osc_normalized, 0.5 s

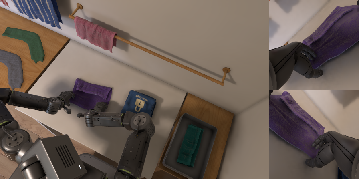R 430 103 817, 5 0 -100, 99 15 5, 39, tips 13 13 105, 18 65 105, 3 65 105, -11 66 102, -24 67 91. L 403 289 819, 5 1 -100, -99 -15 -5, 39, tips 12 -13 105, 18 -65 105, 3 -65 105, -11 -66 102, -23 -67 92. Base. Camera 118 -185 1999, 41 12 -90, 44 -90 8

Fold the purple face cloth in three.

[0.005, -0.001, -0.004, 0.011, -0.002, -0.001, 0.02, 0.000, 0.000, 0.000, 0.000, 0.000, 0.000, 0.000, 0.000, 0.000, 0.000, 0.000, 0.000, 0.000, 0.000, 0.000, 0.004, -0.002, -0.008, 0.000, 0.000, 0.000, 0.02, 0.000, 0.000, 0.000, 0.000, 0.000, 0.000, 0.000, 0.000, 0.000, 0.000, 0.000, 0.000, 0.000, 0.000, 0.000, 0.000, 0.000, 0.000]
